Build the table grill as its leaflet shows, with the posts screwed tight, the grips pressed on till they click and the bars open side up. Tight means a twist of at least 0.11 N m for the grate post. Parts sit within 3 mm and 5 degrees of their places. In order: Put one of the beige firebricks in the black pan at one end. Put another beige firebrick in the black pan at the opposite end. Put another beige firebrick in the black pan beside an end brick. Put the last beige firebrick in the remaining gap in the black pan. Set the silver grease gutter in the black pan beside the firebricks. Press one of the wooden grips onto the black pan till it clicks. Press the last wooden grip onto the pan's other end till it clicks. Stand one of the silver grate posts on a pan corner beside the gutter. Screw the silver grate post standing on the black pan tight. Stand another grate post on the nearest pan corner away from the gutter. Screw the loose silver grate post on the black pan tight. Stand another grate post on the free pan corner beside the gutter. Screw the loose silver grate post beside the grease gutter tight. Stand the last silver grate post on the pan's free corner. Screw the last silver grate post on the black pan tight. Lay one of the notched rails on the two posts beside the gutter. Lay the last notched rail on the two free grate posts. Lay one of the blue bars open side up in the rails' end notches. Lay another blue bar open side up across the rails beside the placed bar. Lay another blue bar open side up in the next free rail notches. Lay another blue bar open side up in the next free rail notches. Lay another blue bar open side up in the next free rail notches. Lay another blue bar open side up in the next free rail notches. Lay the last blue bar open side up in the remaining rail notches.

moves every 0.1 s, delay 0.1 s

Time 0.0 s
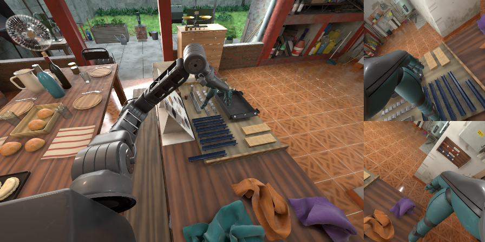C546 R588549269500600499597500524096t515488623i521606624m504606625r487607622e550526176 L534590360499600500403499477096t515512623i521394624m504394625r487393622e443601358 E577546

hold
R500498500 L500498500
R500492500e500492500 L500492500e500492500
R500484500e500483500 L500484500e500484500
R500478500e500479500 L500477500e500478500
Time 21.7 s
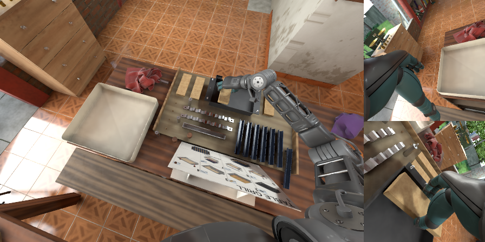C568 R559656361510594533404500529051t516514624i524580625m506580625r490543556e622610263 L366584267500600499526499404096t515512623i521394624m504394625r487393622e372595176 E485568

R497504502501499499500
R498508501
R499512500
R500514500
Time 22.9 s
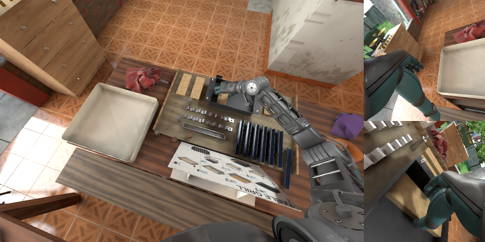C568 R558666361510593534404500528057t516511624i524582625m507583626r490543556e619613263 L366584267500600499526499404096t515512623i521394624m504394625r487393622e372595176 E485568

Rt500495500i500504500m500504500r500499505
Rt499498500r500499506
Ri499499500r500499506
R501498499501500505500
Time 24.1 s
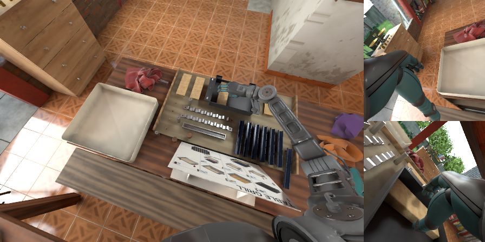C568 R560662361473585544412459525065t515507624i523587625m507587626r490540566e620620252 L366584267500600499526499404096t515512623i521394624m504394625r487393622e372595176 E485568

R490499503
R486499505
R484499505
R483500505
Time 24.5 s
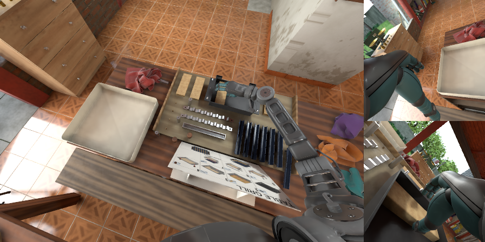C568 R555662362468583546415454524066t515505624i523587625m507587626r490540566e617623252 L367584267500600499526499404096t515512623i521394624m504394625r487393622e372595176 E485568

R485500504t500502500
R491500503
hold
Rt500503500
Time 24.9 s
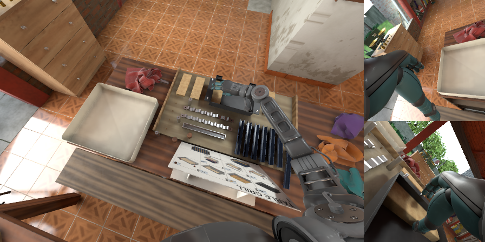C568 R550662364468583546415454524066t515505624i523587625m507587626r490540566e614624254 L366584267500600499526499404096t515512623i521394624m504394625r487393622e372595176 E485568

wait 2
R501497500
R502493499t501503500
R502481499
R498471501i500501500m500501500
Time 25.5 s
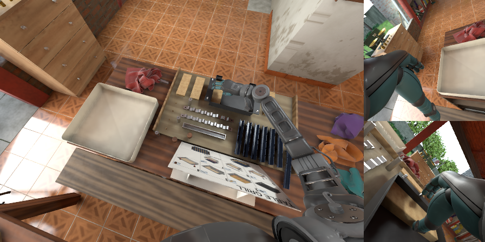C568 R551660363468583546415454524064t515507624i523587625m507587626r490540566e616622254 L366584267500600499526499404096t515512623i521394624m504394625r487393622e372595176 E485568

R485469507499501497500t500499500
R470475512497501493500t499498500
R458485516496500490500
R451494519496500488500t500498500
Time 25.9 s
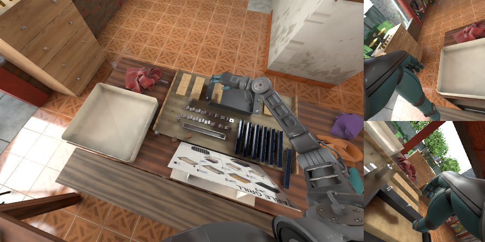C568 R544649366473585544413459526065t515507624i523588625m507588626r490540566e617618260 L367584267500600499526499404096t515512623i521394624m504394625r487393622e372595176 E485568

R448498520496500487500t500499500
R448499520496500487500
R448499520496500487500
R448500519496500487500
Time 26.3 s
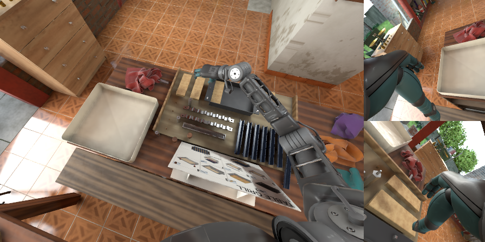C568 R520648375492592538406481528066t515506624i523588625m507588626r490540566e595615282 L366584267500600499526499404096t515512623i521394624m504394625r487393622e372595176 E485568

R451504518496500487500
R457512515496500488500
R472524509498500493500
R488534504
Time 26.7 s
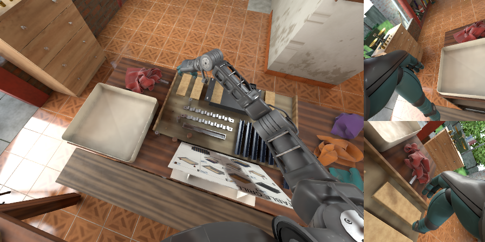C568 R500651382509594533404500528066t515506624i523588625m507588626r490540566e573610291 L366584267500600499526499404096t515512623i521394624m504394625r487393622e372595176 E485568

R499536500
R500529499
R500516500
R500505500
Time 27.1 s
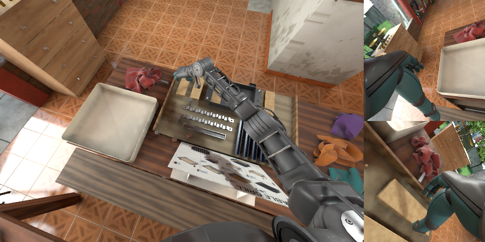C568 R499664382510594533404500528066t515506624i523588625m507588626r490540566e570612290 L367584267500600499526499404096t515512623i521394624m504394625r487393622e372595176 E485568

hold
hold
hold
R500508500
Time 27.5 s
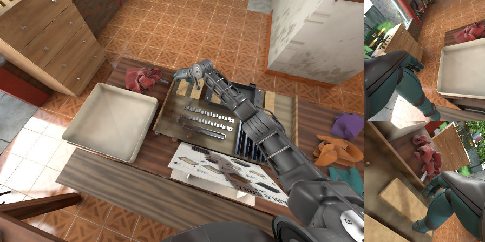C568 R499665382510594533404500528066t515506624i523588625m507588626r490540566e570613290 L366584267500600499526499404096t515512623i521394624m504394625r487393622e372595176 E485568

R500516501
R500518500
R500515500
R501509500
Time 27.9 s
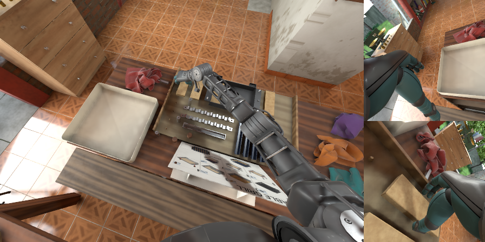C568 R499671383510594533404500528066t515506624i523588625m507588626r490540566e569614289 L366584267500600499526499404096t515512623i521394624m504394625r487393622e372595176 E485568

hold
R500500501
Rt500506500i500494500m500494500
Rt500512500i500488500m500488500
